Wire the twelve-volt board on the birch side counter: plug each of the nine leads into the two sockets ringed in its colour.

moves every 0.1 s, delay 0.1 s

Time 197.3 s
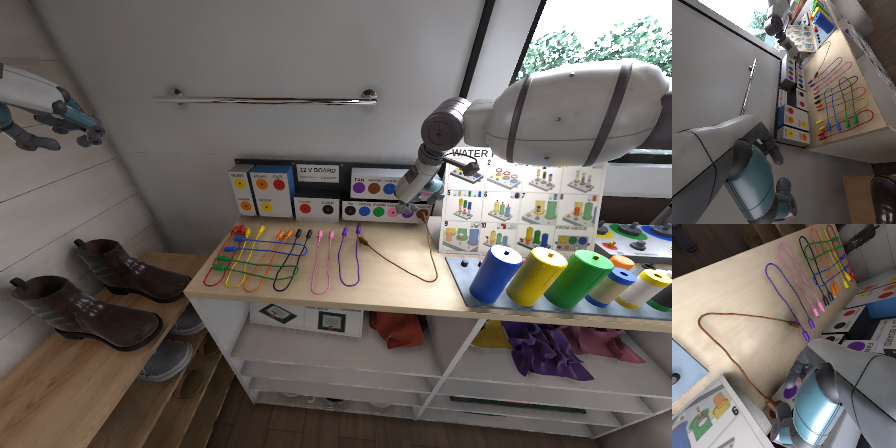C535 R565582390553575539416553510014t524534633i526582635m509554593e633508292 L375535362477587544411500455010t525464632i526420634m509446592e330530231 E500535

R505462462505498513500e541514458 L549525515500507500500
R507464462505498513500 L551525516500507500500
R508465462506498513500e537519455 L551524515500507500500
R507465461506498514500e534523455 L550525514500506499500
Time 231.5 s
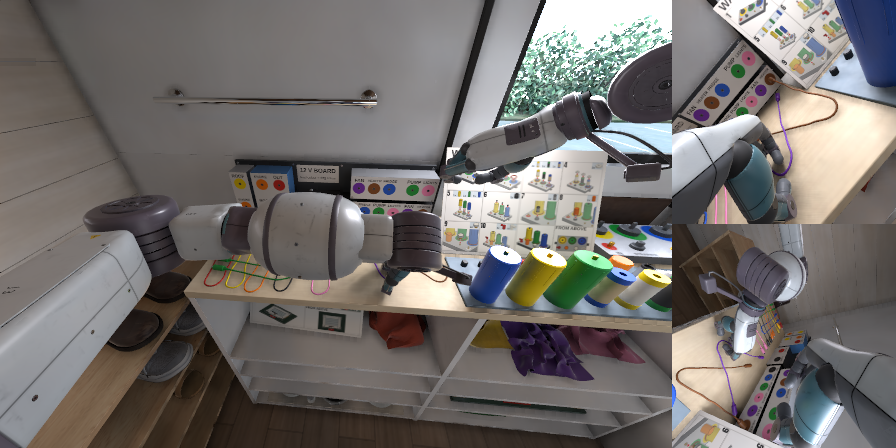C535 R571550361506576564400500509014t524534633i526582635m509554593e667527245 L534615347480598506471500404013t524466633i526418635m509445593e421560324 E500535

L500506499i500499500
Li500501501
Lt500497500i500504501
Lt500496500
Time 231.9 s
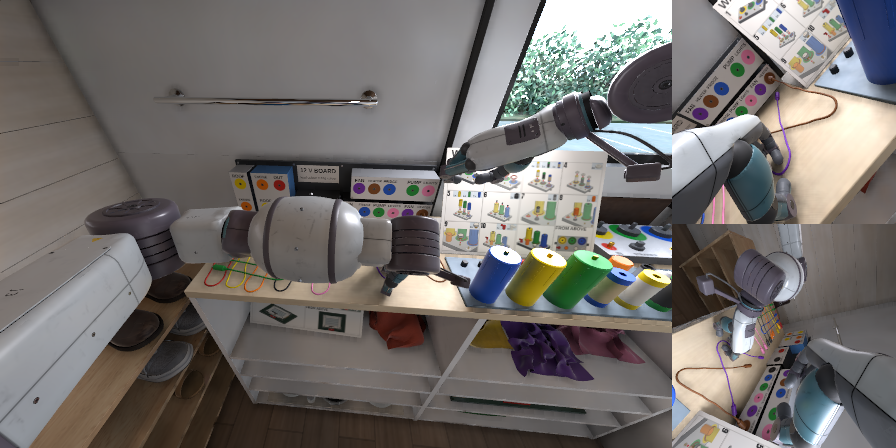C535 R571550361506576564400500509014t524534633i526582635m509554593e667527245 L534615347480598506472500404012t524465633i526419634m509445593e421560324 E500535

Li500504501
Lt500497500i500504501
hold
Li500504501
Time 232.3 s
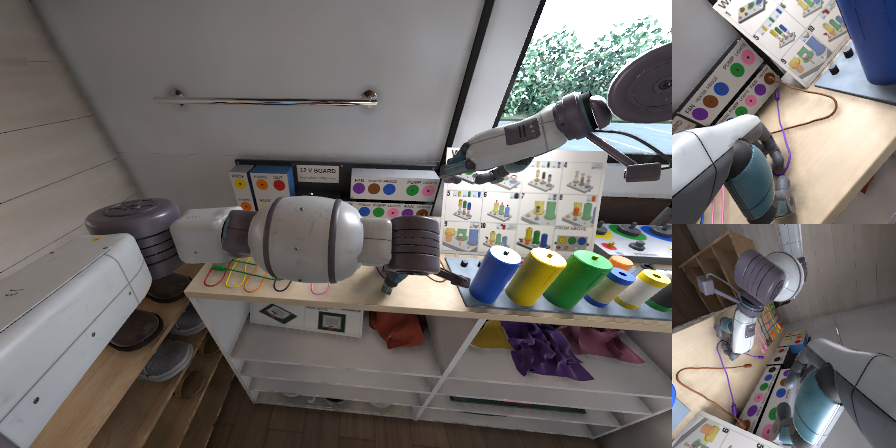C535 R571550361506576564400500509014t524534633i526582635m509554593e667527245 L534615347480598506472500404006t524461633i526423634m509445593e421560324 E500535

Lt500497500
Li500503501
Lt500497500i500503501
Lt500497500i500503501
